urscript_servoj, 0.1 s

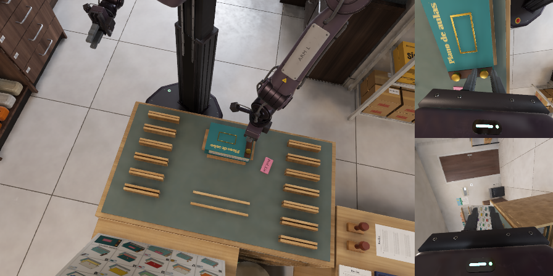R joints -62 34 -14 121 13 26 -76, 289 -160 158, 90 41 -14, -15 0 -99, 26. L joints 41 110 -104 116 -27 -8 15, 145 495 70, 0 0 -100, -96 -28 0, 30. Torso joints 906. Base. Camera 604 609 988, -34 -22 -91, -65 76 6
servoj([-1.0763, 0.5993, -0.2431, 2.1190, 0.2315, 0.4572, -1.3304]) # right
rq_move(196) # right
servoj([0.7101, 1.9205, -1.8180, 2.0175, -0.4771, -0.1351, 0.2541]) # left
rq_move(185) # left
set_torso([0.906])
set_base([0.000, 0.000, 0.0000])

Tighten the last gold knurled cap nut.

servoj([0.7513, 1.9238, -1.8460, 2.0172, -0.4940, -0.1390, 0.7118]) # left
set_base([0.000, 0.000, -0.0002])
